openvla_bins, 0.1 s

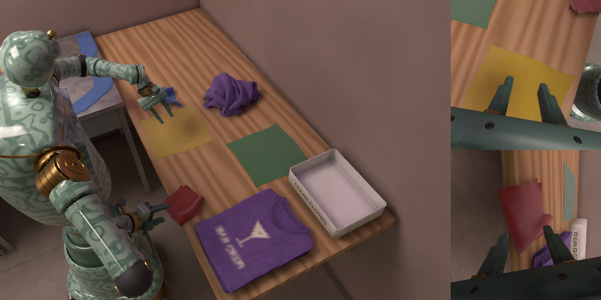R -222 228 1301, 63 -9 77, 36 -84 -40, 53. L -244 -133 1486, 48 76 43, -79 59 -17, 38. Base. Camera 1984, -3 -64 -77

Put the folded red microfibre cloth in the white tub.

128 132 134 132 130 125 123 128 128 128 128 128 128 89 128 128 128
